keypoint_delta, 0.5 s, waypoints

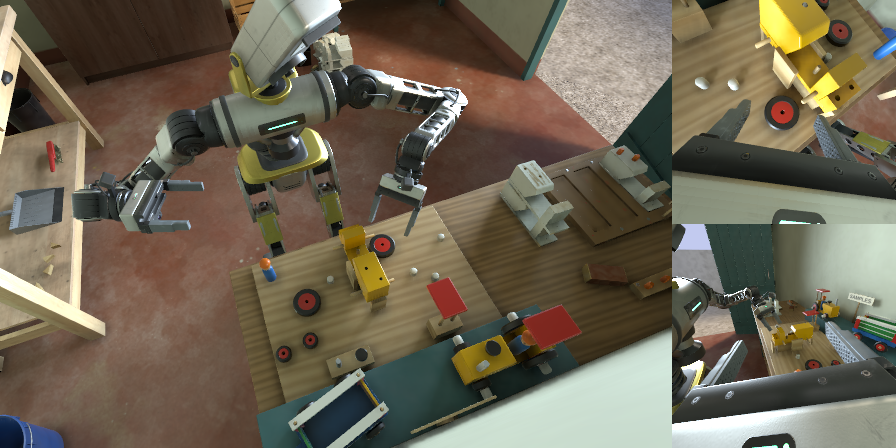R -335 610 445, 100 7 2, 4 -21 -98, 110. L 104 807 509, -30 77 -56, -89 -2 46, 89. Base. Camera 918, -4 84 54, 100 5 0

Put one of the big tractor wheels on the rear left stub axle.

R500500500 L479566471514515507517511514
